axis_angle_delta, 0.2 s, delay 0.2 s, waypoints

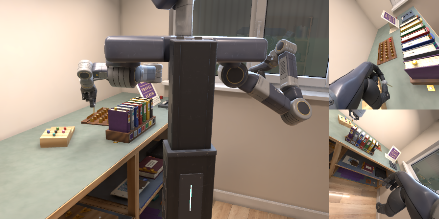R 323 -415 290, 14 0 -99, 78 62 11, 50, tips 15 14 124, 21 79 125, 4 79 125, -13 80 122, -27 82 109. L 442 358 173, 1 1 -100, -100 3 -1, 2, tips 18 -34 106, 19 -58 108, 7 -45 63, -10 -43 56, -22 -41 51. Base. Camera -1059 224 590, 95 -14 -28, -14 -99 2

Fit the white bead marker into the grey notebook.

right position: 0.0 0.0 0.0; rotation: 0.11 -0.03 0.99 0.5; gripper: 5.0; thumb: 0.0 0.0 0.0; index: 0.0 0.1 0.0; middle: 0.0 0.0 0.0; ring: 0.0 0.0 0.0; little: 0.0 0.0 0.0
left position: 2.8 -8.5 4.0; rotation: 0.01 -0.04 1.00 16.9; gripper: 0.0; thumb: 0.1 -0.6 -0.2; index: 0.1 0.6 -0.3; middle: 0.0 0.0 0.0; ring: 0.0 0.0 0.0; little: 0.0 0.0 0.0
base: 0.0 0.0 0.0
